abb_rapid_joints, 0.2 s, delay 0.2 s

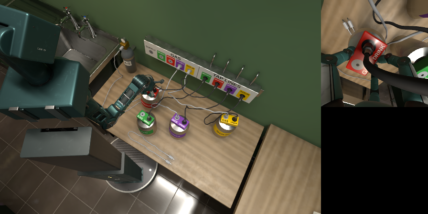R joints 49 -1 119 15 -82 158, 320 -237 216, -2 1 -100, -91 42 2, 43, tips 0 -59 153, 14 8 146, -12 7 146. Torso joints 822. Base. Camera -261 -323 1293, 41 1 -91, -3 -100 -2
MoveAbsJ [49.5,-1.1,119.4,15.5,-82.4,158.3], vmax, fine, tool0;
g_MoveTo 42.8;
Set_thumb [0.0,-58.8,152.6];
Set_index [14.0,8.1,145.7];
Set_middle [-12.2,7.1,146.1];
Set_torso [822.3];
Set_base [0.0,0.0,0.0];

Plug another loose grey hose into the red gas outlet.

MoveAbsJ [50.5,-3.0,119.3,16.3,-78.2,157.3], vmax, fine, tool0;
g_MoveTo 42.9;
Set_thumb [0.0,-60.3,152.4];
Set_index [15.1,8.3,146.0];
Set_middle [-12.9,7.4,146.3];
Set_base [-0.1,0.0,0.0];
